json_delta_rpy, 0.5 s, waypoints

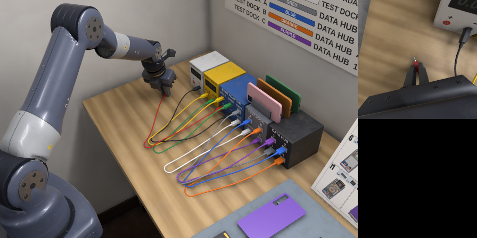R 676 159 14, 28 7 -96, 27 -96 0, 10. Camera -18 -600 771, 53 54 -66, 65 -75 -9

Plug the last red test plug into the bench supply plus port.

{"arm": {"position": {"x": 7.9, "y": -11.5, "z": 17.9}, "rotation": {"roll": -0.2, "pitch": -0.3, "yaw": -11.2}, "grip": 0.00}}
